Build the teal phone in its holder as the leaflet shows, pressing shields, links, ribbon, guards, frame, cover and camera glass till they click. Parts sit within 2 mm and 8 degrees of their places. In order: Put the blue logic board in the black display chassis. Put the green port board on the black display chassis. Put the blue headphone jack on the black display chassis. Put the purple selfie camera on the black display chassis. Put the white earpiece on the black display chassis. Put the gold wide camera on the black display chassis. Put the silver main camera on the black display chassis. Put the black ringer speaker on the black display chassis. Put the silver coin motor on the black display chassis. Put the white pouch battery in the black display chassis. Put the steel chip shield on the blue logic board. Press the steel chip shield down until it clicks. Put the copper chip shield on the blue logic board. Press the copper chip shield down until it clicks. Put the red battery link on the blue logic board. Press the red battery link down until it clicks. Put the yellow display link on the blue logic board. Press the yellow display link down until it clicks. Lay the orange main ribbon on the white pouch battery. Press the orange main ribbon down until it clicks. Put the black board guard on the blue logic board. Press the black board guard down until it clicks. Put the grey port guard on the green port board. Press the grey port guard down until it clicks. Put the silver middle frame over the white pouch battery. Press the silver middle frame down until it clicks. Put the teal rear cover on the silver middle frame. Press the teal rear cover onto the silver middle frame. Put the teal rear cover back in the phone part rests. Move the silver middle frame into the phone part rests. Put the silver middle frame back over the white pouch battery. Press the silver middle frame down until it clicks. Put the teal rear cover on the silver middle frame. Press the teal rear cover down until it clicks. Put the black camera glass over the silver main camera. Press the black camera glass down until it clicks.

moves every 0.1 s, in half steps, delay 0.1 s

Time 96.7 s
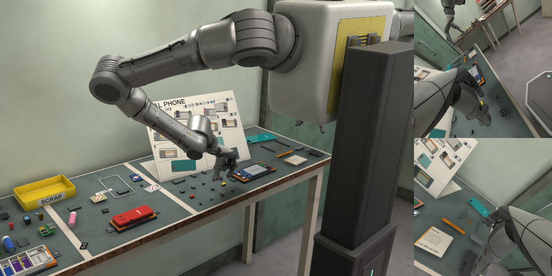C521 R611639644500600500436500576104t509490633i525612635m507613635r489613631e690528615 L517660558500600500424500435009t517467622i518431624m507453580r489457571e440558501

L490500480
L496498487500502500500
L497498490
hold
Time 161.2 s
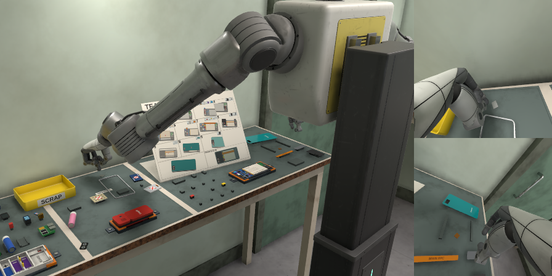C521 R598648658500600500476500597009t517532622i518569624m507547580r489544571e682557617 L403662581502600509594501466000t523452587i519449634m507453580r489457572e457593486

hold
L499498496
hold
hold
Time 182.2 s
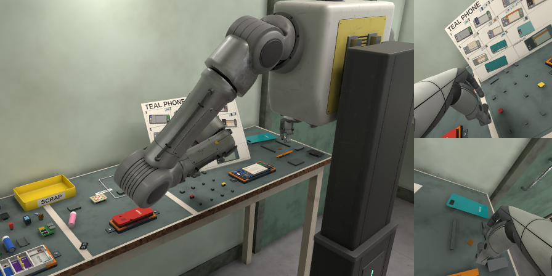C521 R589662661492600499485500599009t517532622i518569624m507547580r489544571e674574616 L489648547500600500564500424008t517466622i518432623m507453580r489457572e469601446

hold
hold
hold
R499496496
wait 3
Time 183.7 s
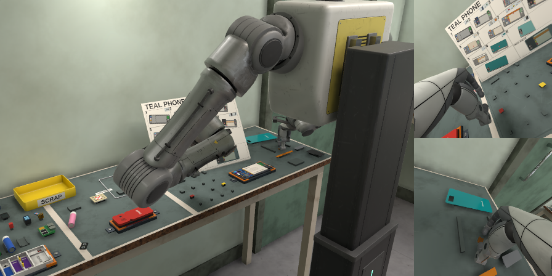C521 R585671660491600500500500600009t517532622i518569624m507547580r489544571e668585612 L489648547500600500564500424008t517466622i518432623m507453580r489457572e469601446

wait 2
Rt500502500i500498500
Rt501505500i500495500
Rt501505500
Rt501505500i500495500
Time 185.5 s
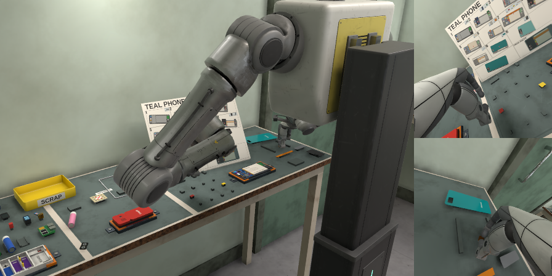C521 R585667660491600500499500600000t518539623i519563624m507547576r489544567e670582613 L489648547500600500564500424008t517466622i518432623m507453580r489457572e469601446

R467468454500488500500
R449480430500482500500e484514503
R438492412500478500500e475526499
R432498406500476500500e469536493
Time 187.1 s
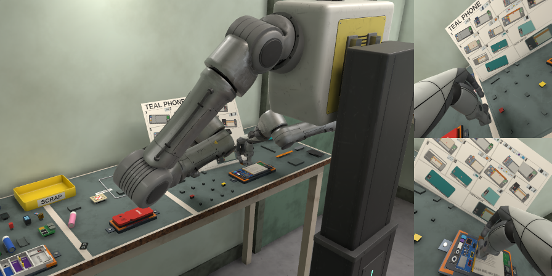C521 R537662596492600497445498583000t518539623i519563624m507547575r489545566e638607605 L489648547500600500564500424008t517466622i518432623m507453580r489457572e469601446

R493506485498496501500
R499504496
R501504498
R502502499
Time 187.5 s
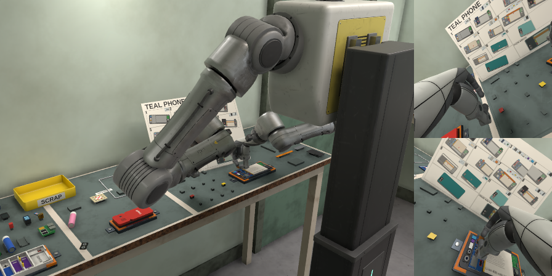C521 R535663593492600496443499582000t518539623i519563624m507547575r489545566e637608604 L489648547500600500564500424008t517466622i518432623m507453580r489457572e469601446

hold
hold
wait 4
R502498501
hold
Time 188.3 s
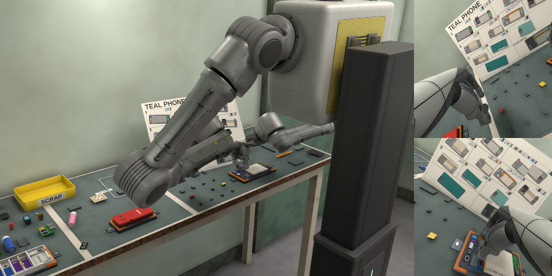C521 R535663593492600495443499582000t518539623i519563624m507547575r489545566e637608604 L489648547500600500564500424008t517466622i518432623m507453580r489457572e469601446

hold
hold
R502508499501500502500
R502516501
R502516501
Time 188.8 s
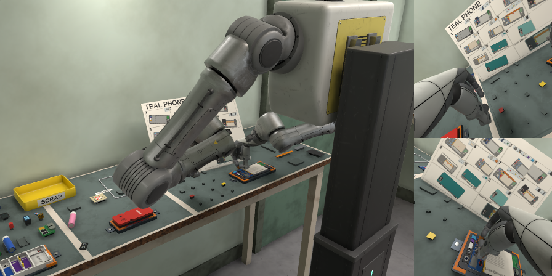C521 R535665593491600495443499582000t518539623i519563624m507547575r489545566e638608604 L489648547500600500564500424008t517466622i518432623m507453580r489457572e469601446

R502512499
R502508499
R502506499
hold
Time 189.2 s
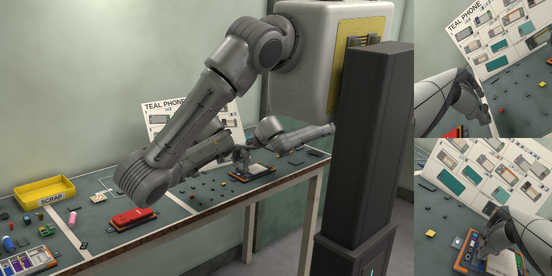C521 R535667594491599496443498582000t518539623i519563624m507547575r489545566e638608603 L489648547500600500564500424008t517466622i518432623m507453580r489457572e469601446

Rt500502499
R501500498t500501500i500499500
Rt500499500i500501500
hold
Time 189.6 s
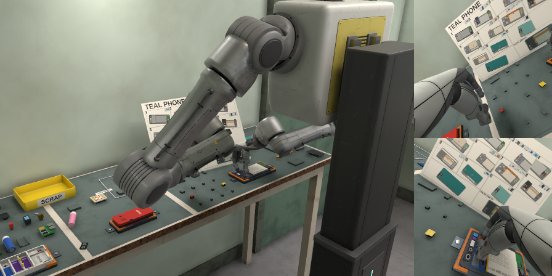C521 R535667594491599496443498582000t518539623i519563624m507547575r489545566e638609603 L489648547500600500564500424008t517466622i518432623m507453580r489457572e469601446

Rt500498500i500502500
hold
Rt499496500i499503500m500500501r500500501
Rm500500502r500499503
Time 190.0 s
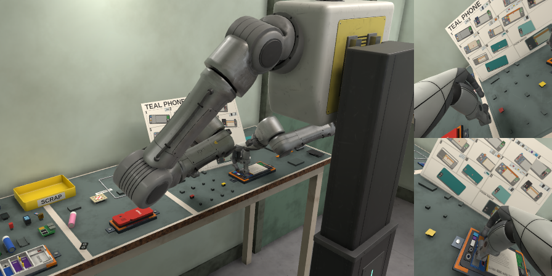C521 R535668593491599496443498582002t517537623i519565624m507547575r489545566e638609603 L489648547500600500564500424008t517466622i518432623m507453580r489457572e469601446

Rt500498500r500499504
Rm500500502
Rm500500502r500500502
R502492499m500500502
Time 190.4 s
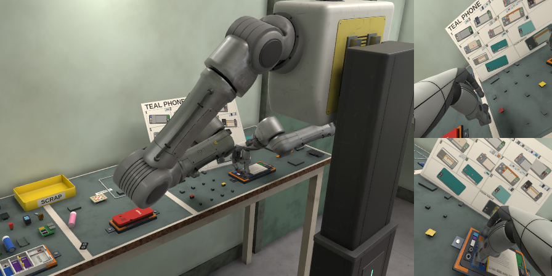C521 R535668593491599496443498582006t517535623i518567624m507547577r489544570e638609603 L489648547500600500564500424008t517466622i518432623m507453580r489457572e469601446

R502488499m499500502
R502486499
R502486499499500498500t500499500i500501500
R511488496496496489500t499496499i499504499
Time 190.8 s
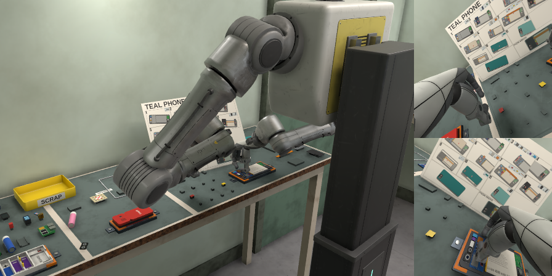C521 R535665593491600495443499582006t517535623i518567624m506546579r489544571e638608604 L489648547500600500564500424008t517466622i518432623m507453580r489457572e469601446

R522490495494490479500t499495499i499505499e486482529
R524492495490488476500
R519492494490490480500
R513494494493494485500
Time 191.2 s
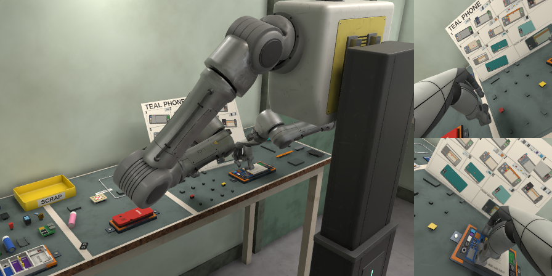C521 R539664592504599490438511578013t516530622i518572623m506547580r489544571e636605609 L489648547500600500564500424008t517466622i518432623m507453580r489457572e469601446

R510496497497496490500
hold
hold
hold
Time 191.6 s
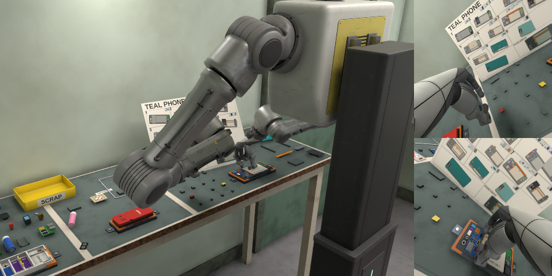C521 R541663592510599488437516576014t516530622i518572623m506547580r489544571e635604610 L489648547500600500564500424008t517466622i518432623m507453580r489457572e469601446

R491502497
R483506493498500501500
R485506492
R494506495
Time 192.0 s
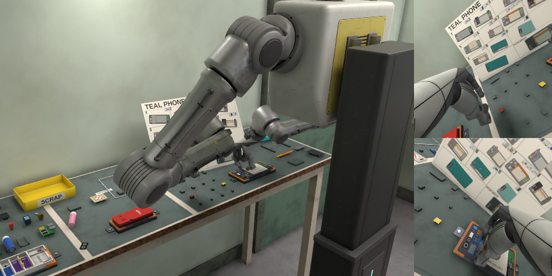C521 R538664591510599487437517576014t516530622i518572623m506547580r489544571e633606609 L489648547500600500564500424008t517466622i518432623m507453580r489457572e469601446

R501506498
R502508499
R502506499
R502506499
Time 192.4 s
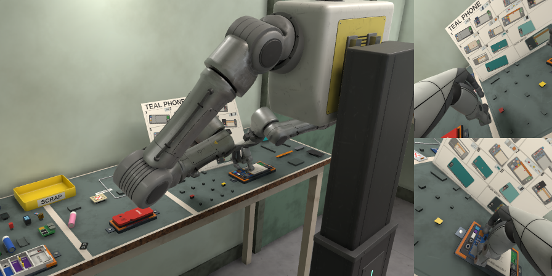C521 R538666591510599487437517576014t516530622i518572623m506547580r489544571e633606608 L489648547500600500564500424008t517466622i518432623m507453580r489457572e469601446

R502506499
R502510499i500500501
R501516498
R503522497
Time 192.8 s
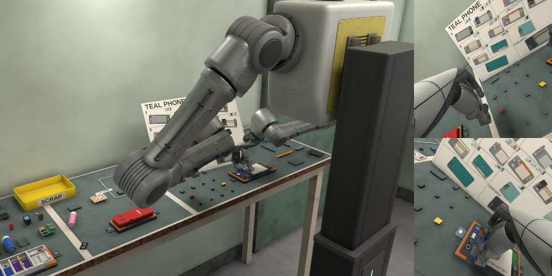C521 R538667591510599487437516576012t516530622i518570621m506546579r489544571e633606608 L489648547500600500564500424008t517466622i518432623m507453580r489457572e469601446

R503528497i499503503e496502499
R505532494i499505505
R506530494i498507507
R510524491i498510509
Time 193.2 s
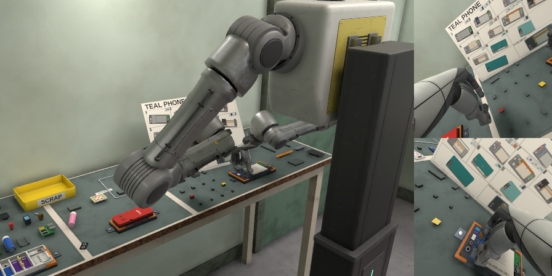C521 R537669592508599488437514576010t516529622i519565618m506546579r489544571e632606608 L489648547500600500564500424008t517466622i518432623m507453580r489457572e469601446

R510512491i497512510
R510498491i497514510
R508488493i497515509
R508484498i497514507
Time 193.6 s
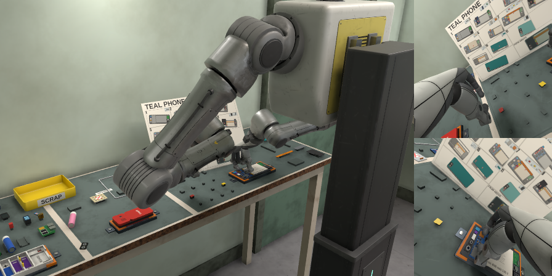C521 R538666591509599487437515576013t516529622i518570625m506546580r489544571e633606609 L489648547500600500564500424008t517466622i518432623m507453580r489457572e469601446

R504486501501500498500i497512504
R502488501502500501500
R501486498505500503500i500502499
R502482499508500506500i501493496
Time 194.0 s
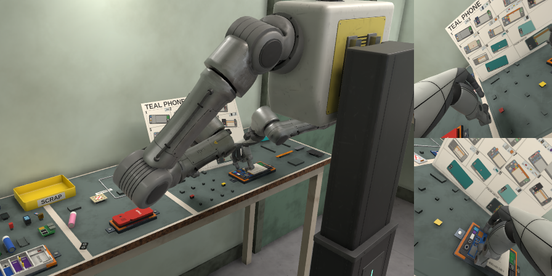C521 R538664591509599489437514576018t516529622i516581628m506547580r489544571e633606609 L489648547500600500564500424008t517466622i518432623m507453580r489457572e469601446

R500478506511500509500i502491495
R500476513514500510500
R498480513511500509500e504492507
R497488511508500506500i500498500
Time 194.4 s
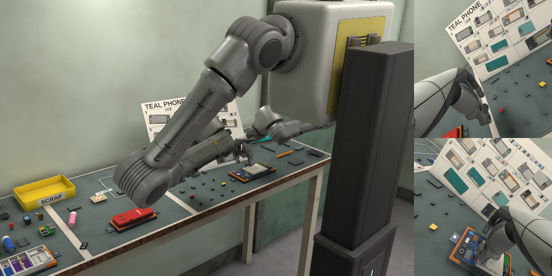C521 R537659594502600497436503577014t516530622i518573624m506547580r489544571e635605609 L489648547500600500564500424008t517466622i518432623m507453580r489457572e469601446

R498494507506500505500
R499496504
hold
R502498499
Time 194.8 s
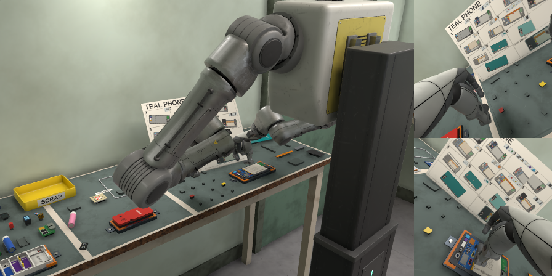C521 R537658595500600500436500577014t516529622i518572624m506546580r489544571e635605609 L489648547500600500564500424008t517466622i518432623m507453580r489457572e469601446

hold
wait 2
R517496514t500503501i500496500 L499510498501498498500
R535494531t500504499i501495498 L498524494503492497500
R558490551t501518495i503482492m501501498r500500498e563456529 L497540490506486494500
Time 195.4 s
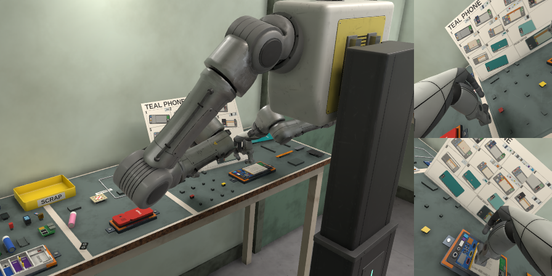C521 R540658598500600500436500577010t517531622i518570624m506546579r489544571e639603611 L489650546501600501566500425008t517466622i518432623m507453580r489457572e470602445

R574488563t500502500i500498500m500501501r500500501e578440535 L497546490508484493500
R580484572t500509498i501492498m500501500r500500499e584430535 L496540493506488494500
R580486572t498492503i498508504m500500502r500500501e582426529 L498528494505490496500
R579486572i499505502e578422524 L499516496
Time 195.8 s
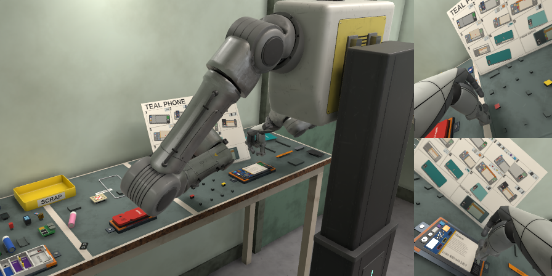C521 R556655612500600500436500577000t518540621i519562621m507547579r489544570e655589617 L488659545505600506573500431008t517466622i518432623m507453580r489457572e475604441

R579486572e575418519 L499510496502496499500
R580486572e572414516
R579486572e564414512 L501502498
R579486572e559414507
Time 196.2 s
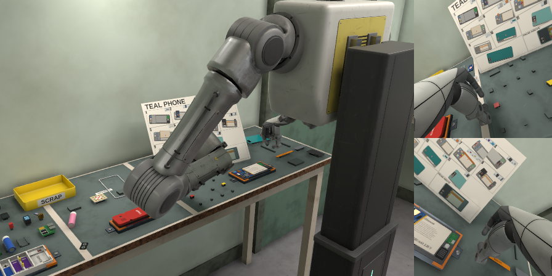C521 R572653627500600500436500577008t517533623i518568624m507547580r489544571e670572620 L488660545506600506574500433008t517466622i518432623m507453580r489457572e476604440

R579486572e553414503
R580484572e548414500
R580484572e539418498
R578486570
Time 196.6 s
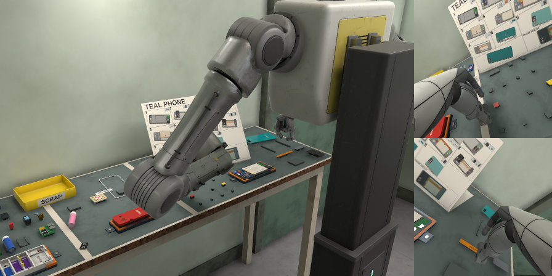C521 R588650642500600500436500577008t517533623i518568624m507547580r489544571e680554620 L488660545506600506574500433008t517466622i518432623m507453580r489457572e476604440

R575486567
R557488550
R537492531
R519496515
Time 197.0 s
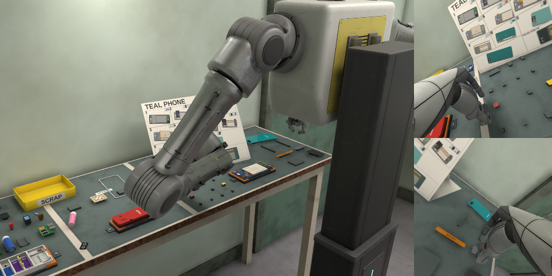C521 R601648653500600500436500577008t517533623i518568624m507547580r489544571e685544618 L488660545506600506574500433008t517466622i518432623m507453580r489457572e476604440

R511496507
hold
hold
R499498498
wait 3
